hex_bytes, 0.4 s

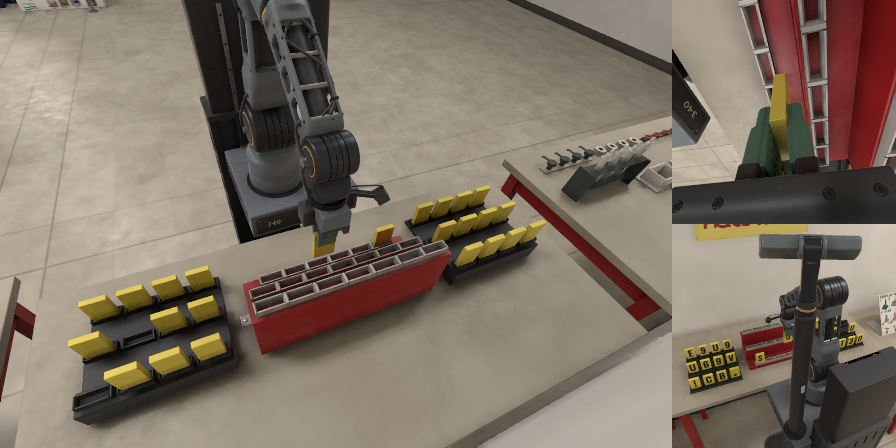R 9 496 397, -1 100 -1, 39 -1 -92, 11. Base. Camera 658, 5 76 65, 100 -6 0

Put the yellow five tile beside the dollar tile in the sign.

BD570E9DE800800800FFA800800800
